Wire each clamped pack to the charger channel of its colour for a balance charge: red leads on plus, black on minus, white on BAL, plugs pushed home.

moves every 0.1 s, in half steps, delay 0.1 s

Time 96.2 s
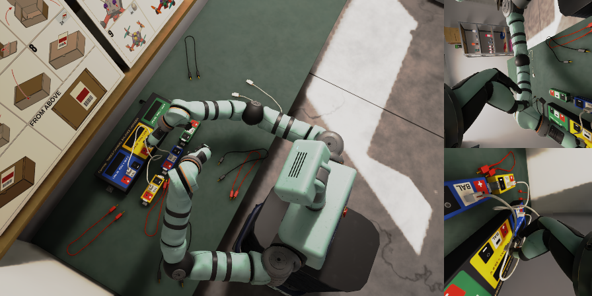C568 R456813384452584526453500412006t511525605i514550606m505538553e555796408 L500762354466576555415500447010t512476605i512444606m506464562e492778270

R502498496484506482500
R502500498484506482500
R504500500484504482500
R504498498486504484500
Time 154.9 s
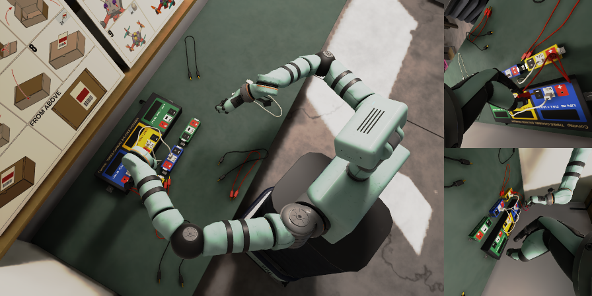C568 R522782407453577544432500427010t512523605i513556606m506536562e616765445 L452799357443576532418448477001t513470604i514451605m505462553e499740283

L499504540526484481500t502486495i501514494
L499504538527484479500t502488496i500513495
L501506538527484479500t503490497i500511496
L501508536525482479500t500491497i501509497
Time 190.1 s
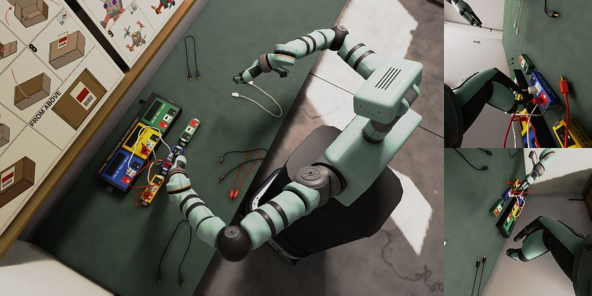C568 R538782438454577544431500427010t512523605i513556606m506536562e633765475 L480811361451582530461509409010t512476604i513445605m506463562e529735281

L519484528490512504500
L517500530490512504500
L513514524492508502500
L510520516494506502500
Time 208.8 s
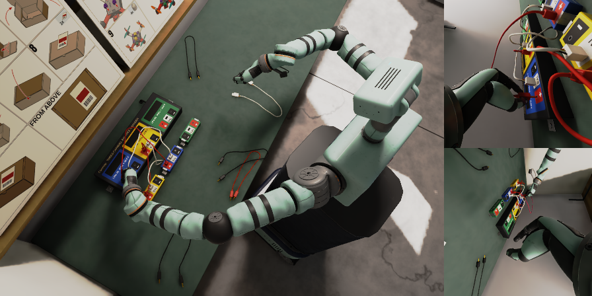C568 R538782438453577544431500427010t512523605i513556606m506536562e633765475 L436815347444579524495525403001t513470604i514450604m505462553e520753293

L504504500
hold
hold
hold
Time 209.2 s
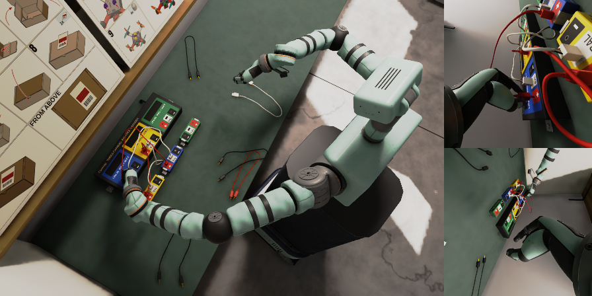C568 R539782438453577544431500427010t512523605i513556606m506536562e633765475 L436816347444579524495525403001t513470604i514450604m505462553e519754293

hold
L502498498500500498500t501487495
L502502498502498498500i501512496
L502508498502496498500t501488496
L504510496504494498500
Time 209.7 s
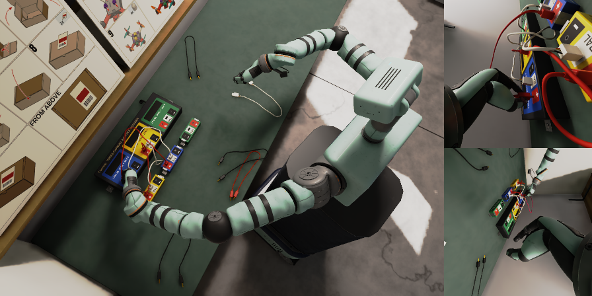C568 R539782438453577544431500427010t512523605i513556606m506536562e633765475 L436817347444580524496526404001t513470604i514450604m505462553e519755294

L502508496504494500500
L502510496504494498500t502489496
L500512496504494498500
L500514496504494498500
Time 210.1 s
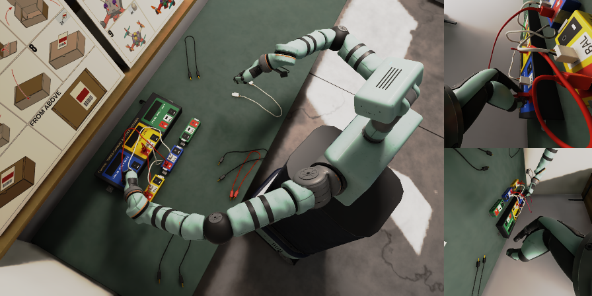C568 R539782438453577544431500427010t512523605i513556606m506536562e633765475 L436819347444580524501530405000t512469603i513449605m505462553e520756293

L500514494502494498500
Lt503492497
L500508496500498500500
hold
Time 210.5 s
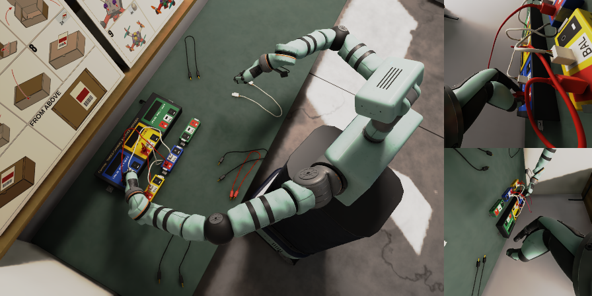C568 R539782438453577544431500427010t512523605i513556606m506536562e633765475 L436820347444579524504532405000t511467602i513447605m505462553e520757293

hold
L502502498t503496499i502511497
L504498500500500500500t501499500i501504499
Lt500501500i500499500
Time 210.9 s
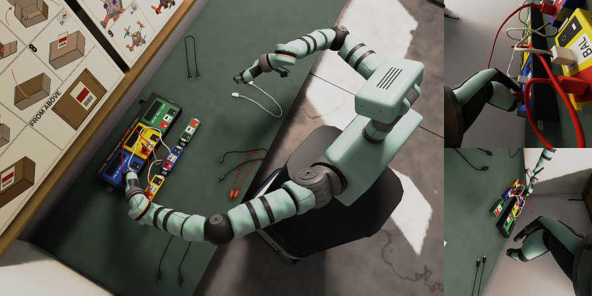C568 R539782438453577544431500427010t512523605i513556606m506536562e633765475 L436819347444579524504532405000t511467603i513447605m505462553e520757292

L504498498
L508488496
L514478496
L520468494
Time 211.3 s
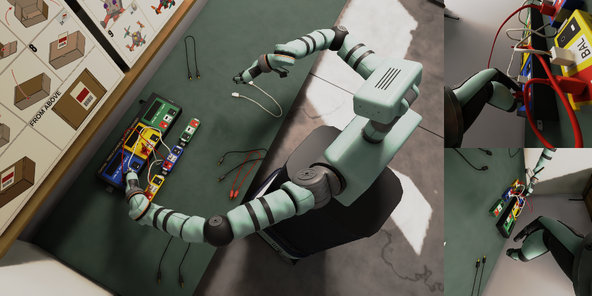C568 R538782438454577544431500427010t512523605i513556606m506536562e633765475 L437819346444579524505532405002t511468603i513444605m505462553e521756291

L524458491
L526448489i500503499
L524448491t501504501i500502500m500501504
L514466494t501505501i500501500m500501503
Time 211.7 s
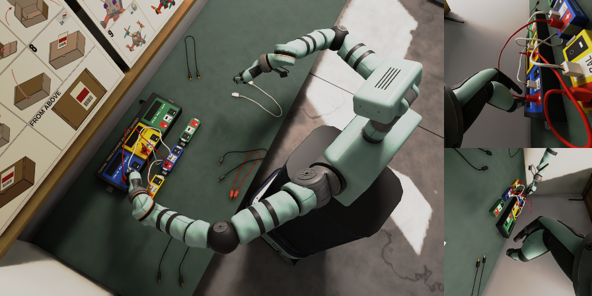C568 R539782438453577544431500427010t512523605i513556606m506536562e633765475 L442810344444579524505532405001t511468602i513446605m505462553e525746284

L506488500t501506501m500501506
Lt501504501m500500505
hold
Lt500502501m500499503
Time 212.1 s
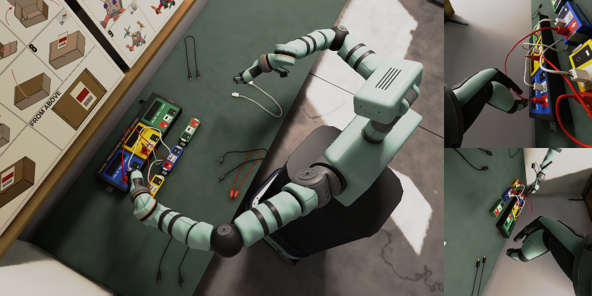C568 R538782438454577544431500427010t512523605i513556606m506536562e633765475 L442808344444579524505532405006t512474604i513447605m506464559e525745284

L506494500498502500500t500505500i500495500m500500502
L508488504494510500500t500507500i500493500
L508484508490518502500m500500501
L508488512486524502500
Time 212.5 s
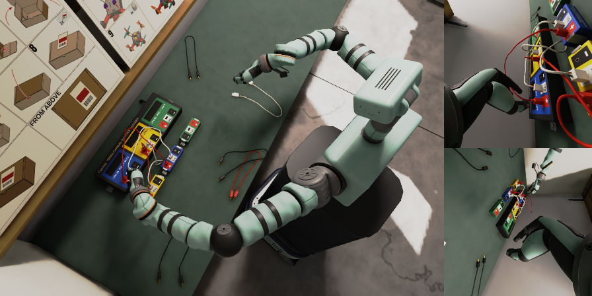C568 R539782438453577544431500427010t512523605i513556606m506536562e633765475 L443807344445580524501530405012t512478604i513443605m506464561e525745284

L510490514484528502500
L512492514482528504500
L512494512482528506500e483494528
L512496512482530506500
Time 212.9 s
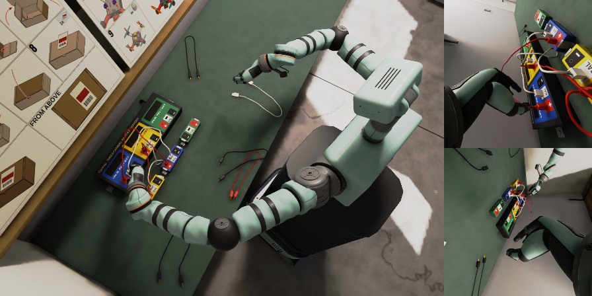C568 R538782438454577544431500427010t512523605i513556606m506536562e633765475 L445805347448582525481518403017t512481604i513440605m506463562e522744288

L512500514484530506500
L510504512486524506500
L508504510488520506500
L506508508492516504500
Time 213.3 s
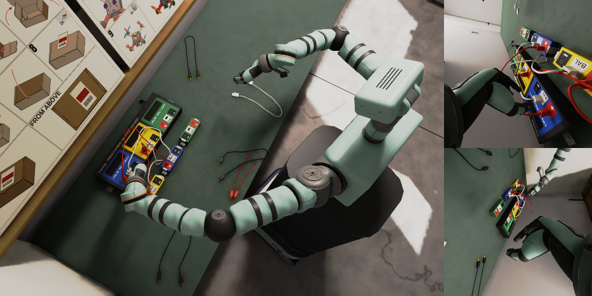C568 R539782438453577544431500427010t512523605i513556606m506536562e633765475 L446806350450583526459504409017t512481604i513440605m506463562e519743294

L506508508496510502500
L506502504498504502500
hold
hold
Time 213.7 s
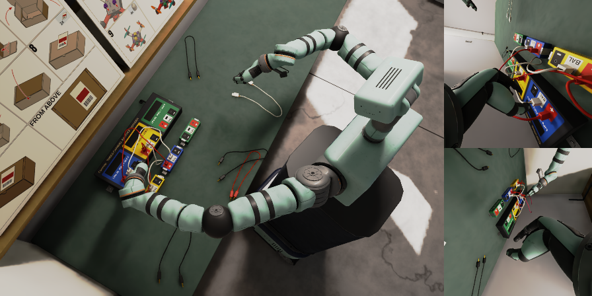C568 R538782438453577544431500427010t512523605i513556606m506536562e633765475 L447808351451583527453500412017t512481604i513440605m506463562e519744296

L494508506t500497500i500503500
L484522510
L482528512t500499500i500501500
L484528512t500498500i500502500
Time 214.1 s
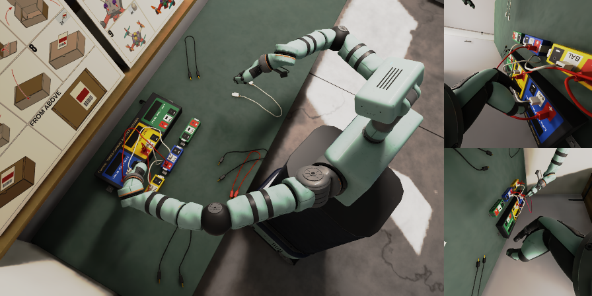C568 R539782438453577544431500427010t512523605i513556606m506536562e633765475 L444812353451583527453501412014t513479604i513442605m506463562e517749301

L488522508t501492498i501508498m500500498
L492516506t500499500i500501500m499500500
L498512504t500495499i500506499m500500499
L500510502t500503501i499496501m500500501
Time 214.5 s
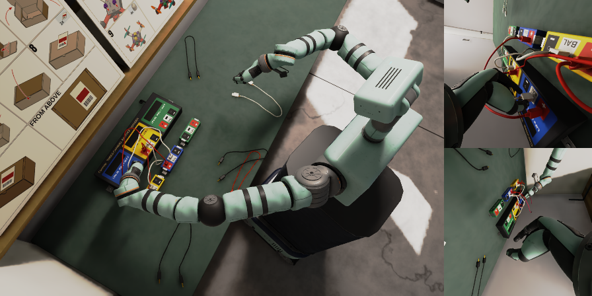C568 R538782438453577544431500427010t512523605i513556606m506536562e633765475 L441818355451583527453501412008t513475603i513445605m505463561e515755307

Lt500503501i500497501m500500501
L502498500t500504501i500496501
Li500499500
hold
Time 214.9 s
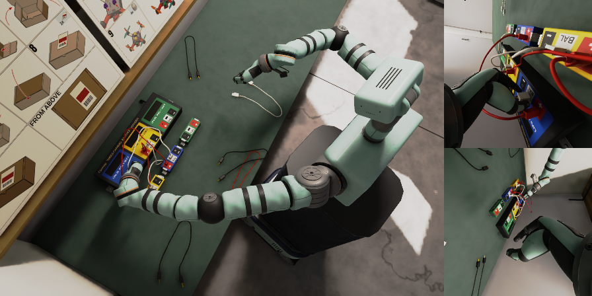C568 R539782438453577544431500427010t512523605i513556606m506536562e633765475 L440819355451583527453500412011t513477604i513443605m505463562e515756308

Lt500499501i500503500
Lt500496500i500505500
Lt500495500
Lt499495500i500505500
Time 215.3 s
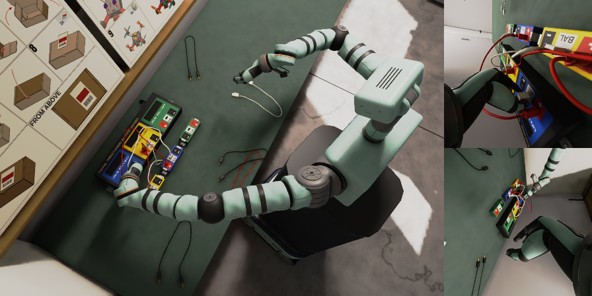C568 R538782438453577544431500427010t512523605i513556606m506536562e633765475 L440819355451583527453500412007t513474604i513446606m505463562e515756308

Lt500499500i500501500
Lt500494498i501507498m500500499
Lt501488495i502514495m500500497
Lt502483494i503518493
Lm500500497
Lm500500497
hold
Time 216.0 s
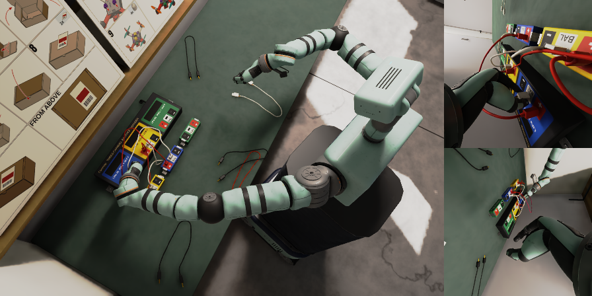C568 R538782438453577544431500427010t512523605i513556606m506536562e633765475 L440819355451583527453500412004t513472604i513448605m505463558e515756308

Lm500500497
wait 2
L502496498t501486495i502514495m500500498
L502498498500498500500t501487496i502513496m500500498
L500502496502494500500t501488496
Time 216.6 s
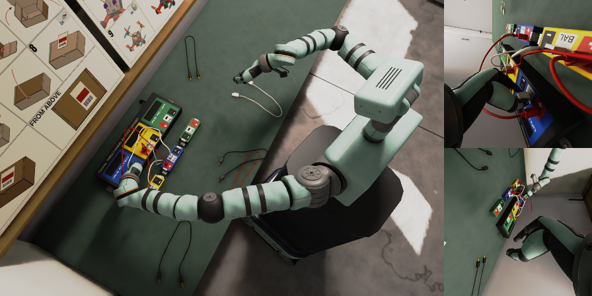C568 R539782438453577544431500427010t512523605i513556606m506536562e633765475 L440819355451583527453501412004t513472604i513448605m505463555e515756308

L498508494506490498500t501489497i501512496m500499498
L498512494508488496500t501490497m500499499
L498514492506488496500
Lt503491497i502512496
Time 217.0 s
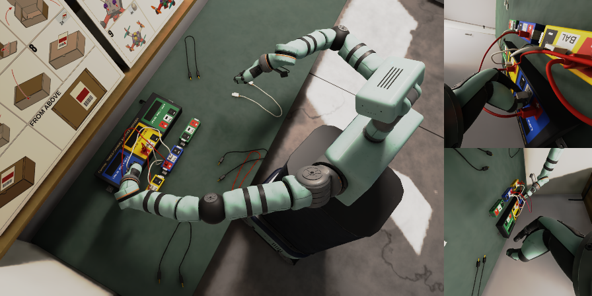C568 R539782438453577544431500427010t512523605i513556606m506536562e633765475 L440820354450582527459505409004t512471604i513447606m505462553e515758307

hold
Lt504494498
hold
Lt503496499i501510497
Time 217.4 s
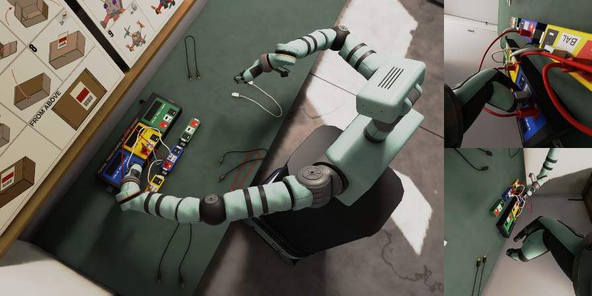C568 R539782438453577544431500427010t512523605i513556606m506536562e633765475 L440820354450582527461507408004t511470603i513446605m505462553e516758307

L500504498t501498500i500503500
L502500500500500500500t500501500i500499500
L504498500t500501500i500499500
L504494498t500502500i500499500
L508486496
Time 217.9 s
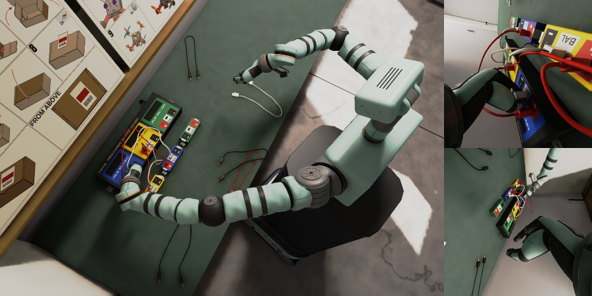C568 R538782438454577544431500427010t512523605i513556606m506536562e633765475 L440821354451583527461507408006t511471603i512443606m505462553e516757305

L514476494
L520466492
L522460491
L522452491
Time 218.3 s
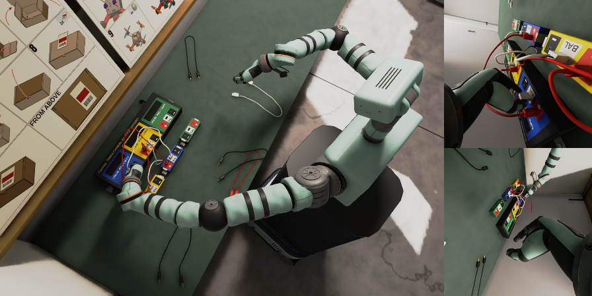C568 R538782438453577544431500427010t512523605i513556606m506536562e633765475 L442816353450582527461507408007t511472603i512443606m505462553e517751299

L522448491t501502501i500501500m500501504
L514464494t501503501m500500505
Lt501503501m500501504
Lt501502500m500502504
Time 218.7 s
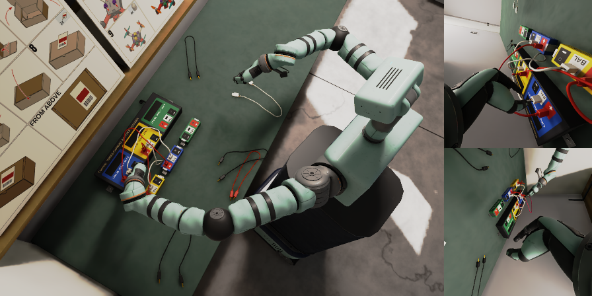C568 R539782438453577544431500427010t512523605i513556606m506536562e633765475 L445808351450582527461507408009t511475604i512443606m505463556e519745294

Lt501502500i500501499m500501504
L504496500m500501503
Lm500500502
L512484498498502498500
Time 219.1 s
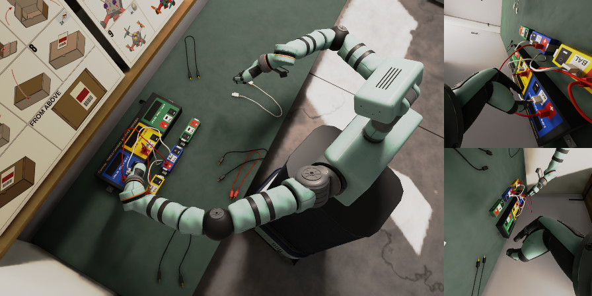C568 R538782438454577544431500427010t512523605i513556606m506536562e633765475 L445808351450583527461507408009t512476604i512444605m506465560e519745294

L524468497494506494500m500499501
L538450495490510490500
L548434493486514484500
L556426493484516482500m500499501
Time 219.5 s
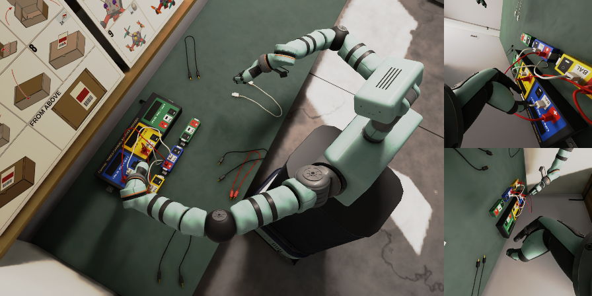C568 R538782438453577544431500427010t512523605i513556606m506536562e633765475 L451800350457587525456504410010t512477604i512444605m506464561e522738291

L558422493484518482500
L558420493484518482500
L558420493484518480500
L560422493484518480500
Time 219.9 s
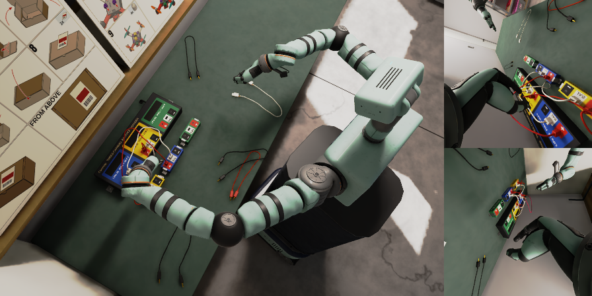C568 R539782438453577544431500427010t512523605i513556606m506536562e633765475 L464784348472594519445501416010t512477604i512444605m506463562e525731288

L558422493484518480500
L554428495484516482500
L548440497486514486500
L538450497490510488500
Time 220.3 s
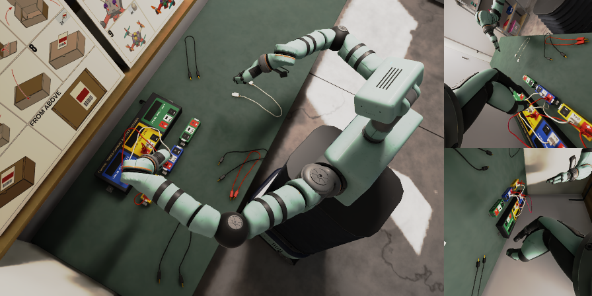C568 R539782438453577544431500427010t512523605i513556606m506536562e633765475 L476769347487599510436499424010t512477604i512444605m506463562e526726288

L530460497492508490500
L520474498494506492500
L510486500
hold
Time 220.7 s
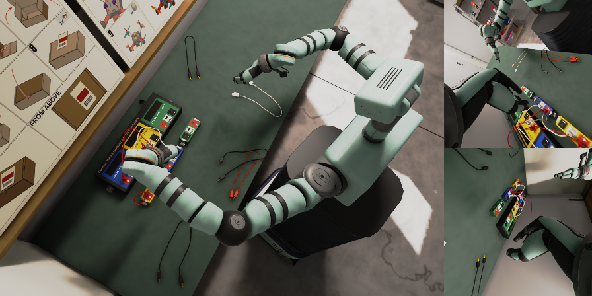C568 R539782438453577544431500427010t512523605i513556606m506536562e633765475 L481762346493600506432500427010t512477604i512444605m506463562e526725289

hold
B499500500
B491497500
B476493501
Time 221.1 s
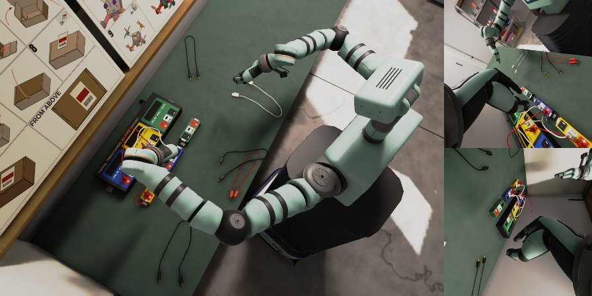C568 R539783438454577544431500427010t512523605i513556606m506536562e634765474 L481762346494600506432500427010t512477604i512444605m506463562e528725288

B463490502
B459489503
B464490502
B476494501
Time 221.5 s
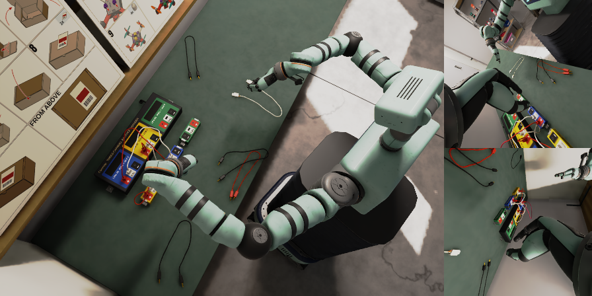C568 R554781429453576544432500427010t512523605i513556606m506536562e646765468 L498761336493600506432500427010t512477604i512444605m506463562e540725281

hold
hold
hold
hold
